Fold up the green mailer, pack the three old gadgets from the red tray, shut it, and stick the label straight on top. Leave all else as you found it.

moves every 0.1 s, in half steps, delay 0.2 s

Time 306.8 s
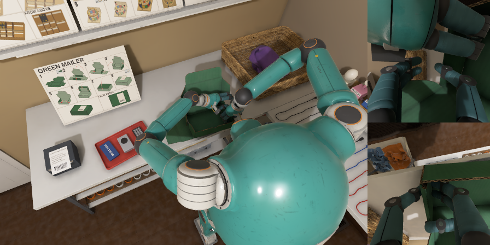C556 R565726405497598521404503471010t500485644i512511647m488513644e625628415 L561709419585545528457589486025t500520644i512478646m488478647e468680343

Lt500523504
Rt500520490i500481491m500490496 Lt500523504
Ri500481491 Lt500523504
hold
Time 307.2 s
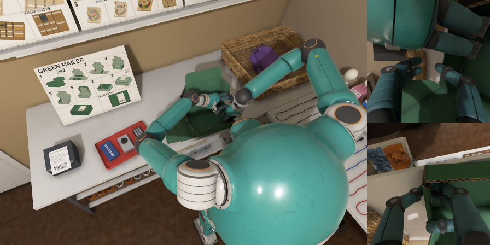C556 R565726405497598521404503471004t500488643i512509646m488510643e625628415 L561709419585546527457589486025t500521644i512478646m488478647e467680343

Lt500523503
L497524499
L496530497
L496534497
L496536497t500525504
hold
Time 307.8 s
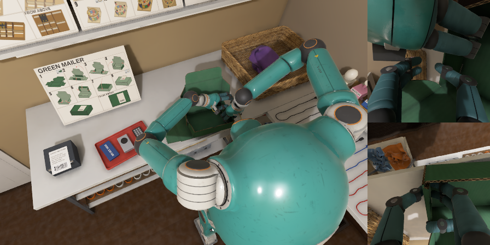C556 R565726405497598521404503471004t500488643i512509646m488509643e625628415 L560709419585546528457589486024t500519643i512478646m488478647e468680342

L497530499t500529505
Lt500531506
Lt500532506
Rt500516493i500485493m500492497 Lt500533506
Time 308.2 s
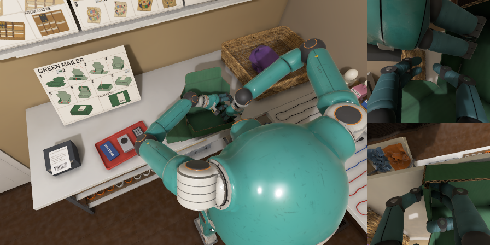C556 R565726405497598521404503471004t500488643i512509646m488509643e625628415 L560710419585545528457589486021t500516642i512478646m488478647e468680342

Rt500506498i500494498m500497499 Lt500534506
Rt500499500i500501500m500501500 Lt500535505
Rt500498500i500502500m500502500 Lt500536505
Rt500498500i500503500m500503500 Lt500536505
Rt500497499i500504499m500504500 Lt500537504
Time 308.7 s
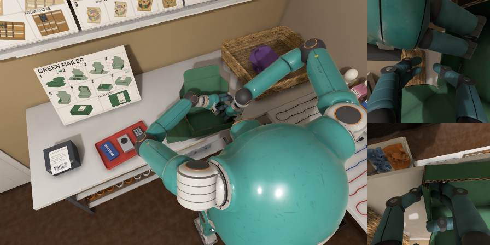C556 R565726405497598521404503471006t500487644i512509647m488510643e625628415 L560710419585545528457589486021t500517643i512478646m488478647e468680342

Rt500493500i500510500m500507502 Lt500537504
Rt500492500i500510500m500507502 Lt500538504
Rt500494501m500507502
Rt500498501 Lt500538503
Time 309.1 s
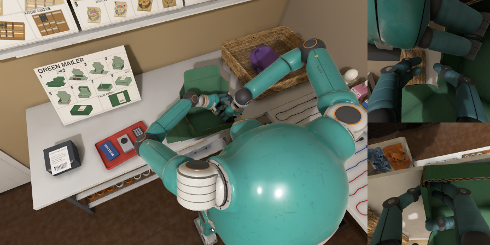C556 R565726405497598521404503471015t500482644i512514646m488514644e625628415 L560710419585545528457589486023t500518644i512478646m488478647e468680342

Rm500503501 Lt500538503
R502498504m500502501 L499534498t500539503
R501494502 L499536498
R499494503 L499538498
